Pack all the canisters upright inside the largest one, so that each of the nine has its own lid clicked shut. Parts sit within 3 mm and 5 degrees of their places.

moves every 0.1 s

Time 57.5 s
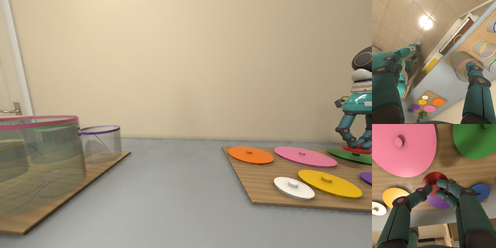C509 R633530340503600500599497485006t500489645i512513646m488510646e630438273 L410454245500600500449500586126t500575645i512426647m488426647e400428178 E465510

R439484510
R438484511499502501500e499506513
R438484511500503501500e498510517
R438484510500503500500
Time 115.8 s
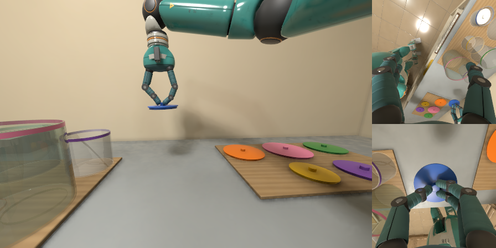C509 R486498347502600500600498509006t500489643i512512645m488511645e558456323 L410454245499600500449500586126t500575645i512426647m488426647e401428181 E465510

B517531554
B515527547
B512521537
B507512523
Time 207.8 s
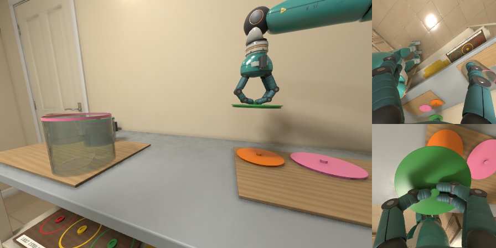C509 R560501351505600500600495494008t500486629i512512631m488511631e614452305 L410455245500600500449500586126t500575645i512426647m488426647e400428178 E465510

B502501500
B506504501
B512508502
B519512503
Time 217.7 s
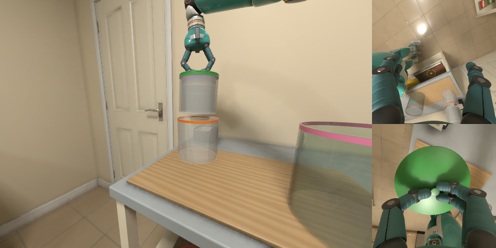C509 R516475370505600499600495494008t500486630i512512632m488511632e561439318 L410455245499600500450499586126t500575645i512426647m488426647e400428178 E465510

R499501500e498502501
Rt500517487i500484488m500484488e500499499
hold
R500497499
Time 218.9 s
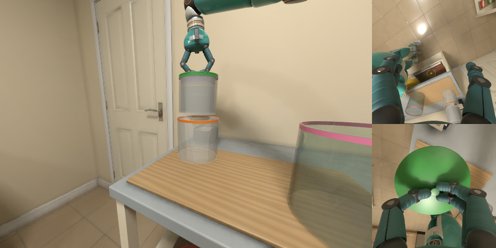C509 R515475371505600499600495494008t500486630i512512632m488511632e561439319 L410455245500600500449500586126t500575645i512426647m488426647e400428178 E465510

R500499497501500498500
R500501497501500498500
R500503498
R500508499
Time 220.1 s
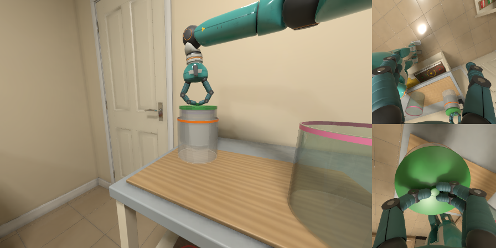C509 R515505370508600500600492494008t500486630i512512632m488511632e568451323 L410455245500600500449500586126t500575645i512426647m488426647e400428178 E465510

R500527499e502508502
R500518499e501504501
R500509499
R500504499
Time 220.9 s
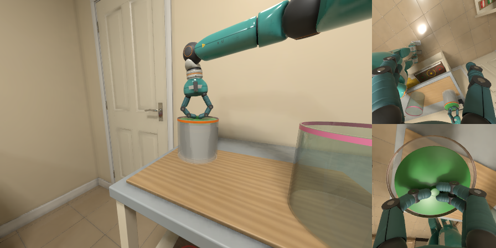C509 R516515370508600500600492494008t500486630i512512632m488511632e569454323 L410455245500600500449500586126t500575645i512426647m488426647e400428178 E465510

hold
hold
R499498501
R499499502
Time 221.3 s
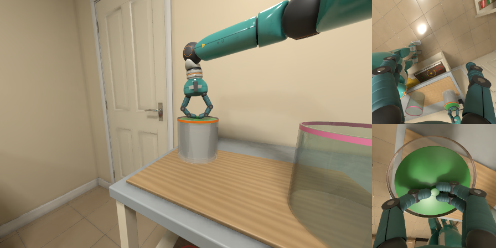C509 R515515370508600500600492494008t500486630i512512632m488511632e569454324 L410455245500600500449500586126t500575645i512426647m488426647e400428178 E465510

R499501501
R500502500
R500502499
R500500499
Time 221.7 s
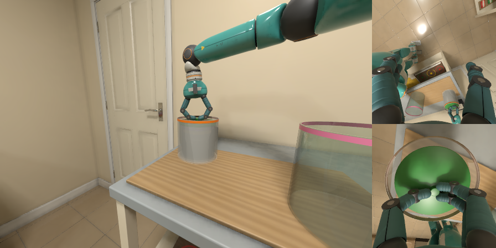C509 R515517370508600500600492494008t500486630i512512632m488511632e569455324 L410455245500600500449500586126t500575645i512426647m488426647e400428178 E465510

hold
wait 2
R500496500
R500493500
R500492500
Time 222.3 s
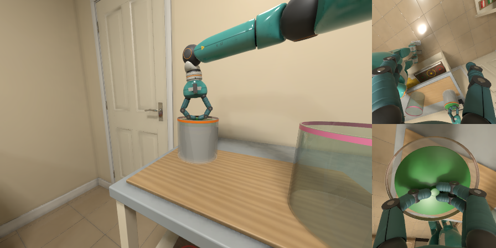C509 R515516371508600500600492494008t500486630i512512632m488511632e569455324 L410455245500600500449500586126t500575645i512426647m488426647e400428178 E465510

R500492499
R500494499
hold
hold
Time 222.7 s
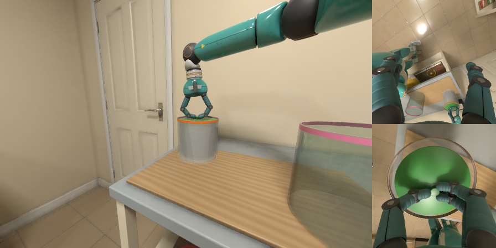C509 R515516370508600500600492494008t500486630i512512632m488511632e569454324 L410455245500600500449500586126t500575645i512426647m488426647e400428178 E465510

hold
hold
hold
R501498500
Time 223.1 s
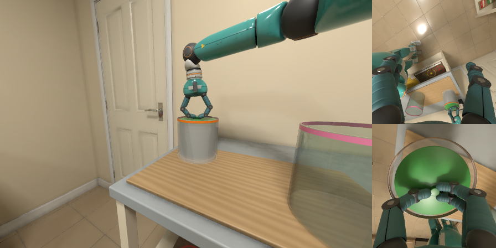C509 R515516371508600500600492494008t500486630i512512632m488511632e569454324 L410455245500600500449500586126t500575645i512426647m488426647e400428178 E465510

R501500500
R501501500
R500501499
R500500499
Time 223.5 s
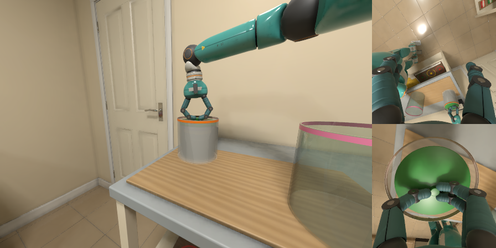C509 R515517371508600500600492494008t500486630i512512632m488511632e569455324 L410455245500600500449500586126t500575645i512426647m488426647e400428178 E465510

hold
R500498500
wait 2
R500501499t500513491i500487491m500488491
Rt500505497i500495497m500496497
Rt500499500i500501500m500501500
Rt500498500i500502500m500502500
Rt500496500i500504500m500504500
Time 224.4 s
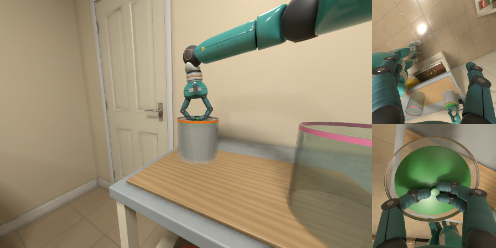C509 R515517371507600500600493494010t500485629i512513632m488512632e569455324 L410455245500600500449500586126t500575645i512426647m488426647e400428178 E465510

R500500500t500495500i500505500m500505500
Rt500494500i500506499m500507499
Ri500503499m500504499
Rt500496501i500501499
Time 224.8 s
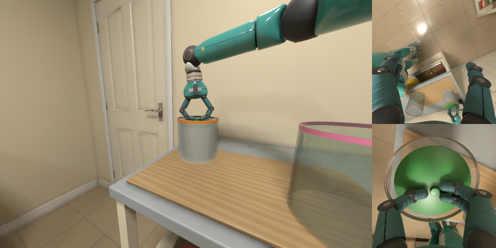C509 R515517371508600500600492494021t500481629i512518631m488518631e569455324 L410455245500600500449500586126t500575645i512426647m488426647e400428178 E465510

hold
Ri500499500
R500498500
R500495500
R500487500t500501501m500499500
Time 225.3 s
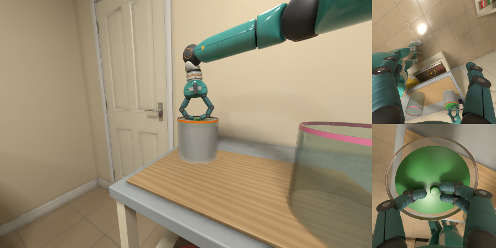C509 R515517371508600500600492494022t500478630i512518631m488518631e569455324 L410455245500600500449500586126t500575645i512426647m488426647e400428178 E465510

R500479500t500503500
R500472500
R500471500
R499476500
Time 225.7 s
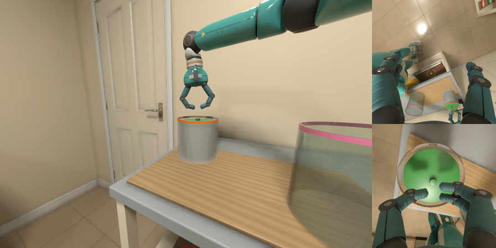C509 R516505371507600500600493494019t500481630i512518631m488517631e568451323 L410455245500600500449500586126t500575645i512426647m488426647e400428178 E465510

R499484500
R500492500
hold
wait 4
R500500501 L500500500
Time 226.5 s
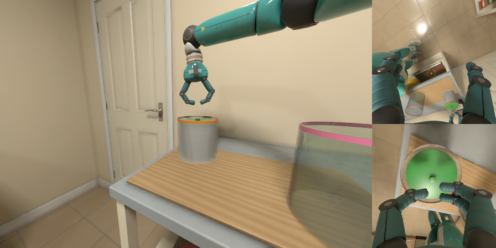C509 R515502371508600500600492494019t500481630i512518631m488517631e568450322 L410455245500600500449500586126t500575645i512426647m488426647e400428178 E465510

hold
hold
hold
R508501502t500498500i500502500m500503500
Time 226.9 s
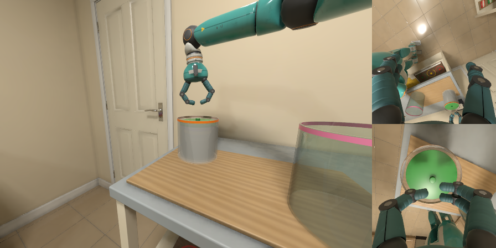C509 R516502371508600500600492494019t500481630i512518631m488517631e567450323 L410455245500600500449500586126t500575645i512426647m488426647e400428178 E465510

R517502504
R530504507i500502500
R541505509500500501500
R551508511
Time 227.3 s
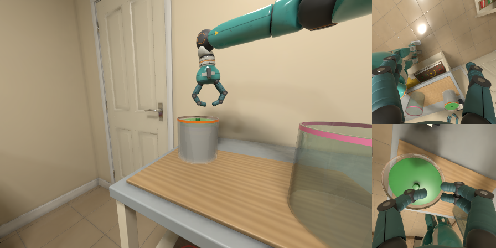C509 R527504374507600500600493494023t500479630i512519631m488520631e576450322 L410455245500600500449500586126t500575645i512426647m488426647e400428178 E465510

R557511513e536502492
R559515513499500501500e533503492
R556519513
R550528511
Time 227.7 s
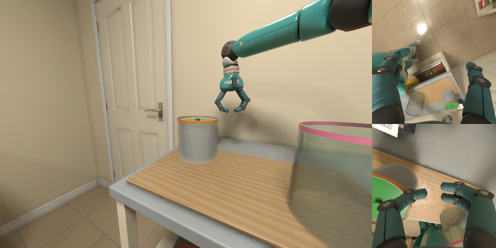C509 R552510379506600499600494494024t500479630i512520631m488520631e591452319 L410455245500600500449500586126t500575645i512426647m488426647e400428178 E465510

R542535509
R533535507
R524529506
R517520504
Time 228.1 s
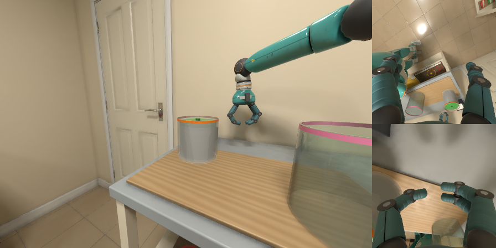C509 R568525383506600499600494494024t500479630i512520631m488520631e597458317 L410455245500600500449500586126t500575645i512426647m488426647e400428178 E465510

R511513502
R505506501
hold
R500500500
hold
B499499499
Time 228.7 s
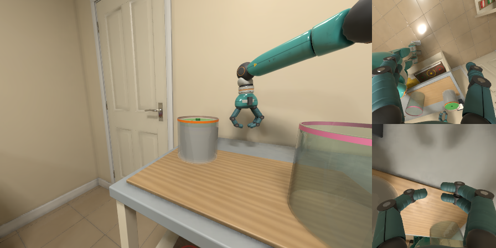C509 R570527384506600500600494494024t500479630i512520631m488520631e598459317 L410455245500600500449500586126t500575645i512426647m488426647e400428178 E465510

B495496492
B486489478
B476482462
B467475449
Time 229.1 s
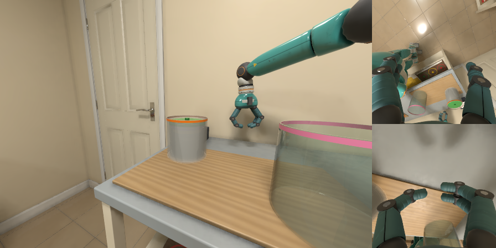C509 R570527383507600499600493494024t500479630i512520631m488520631e599459317 L409455245500600500449500586126t500575645i512426647m488426647e401428178 E465510

B461472441
B459471438
B461472440
B466475446
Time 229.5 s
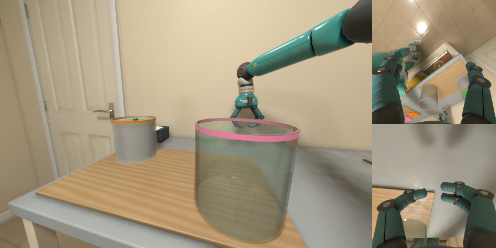C509 R570527383506600500600494494024t500479630i512520631m488520631e598459317 L410455245500600500449500586126t500575645i512426647m488426647e400428178 E465510

B473480457
R498500501500500500500 B482487472
B492494487
R496499500 B497496493
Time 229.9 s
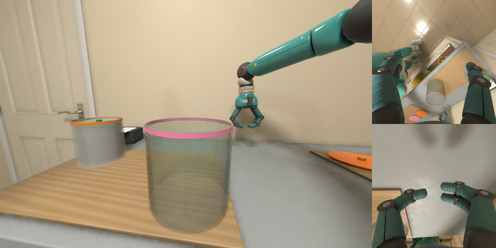C509 R570528384505600500600495494024t500479630i512520631m488520631e597459317 L410455245499600500449500586126t500575645i512426647m488426647e399428178 E465510

B495492488
B490484477
B485477466
B481472458
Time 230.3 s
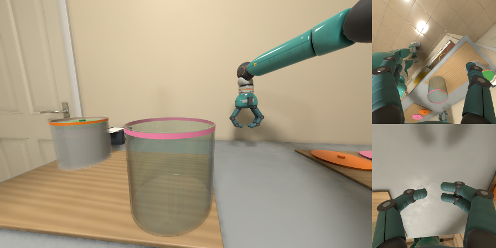C509 R570527383506600500600494494024t500479630i512520631m488520631e599459317 L410455245500600500449500586126t500575645i512426647m488426647e400428178 E465510

B478468453
B477467451
B477467450
B478469453
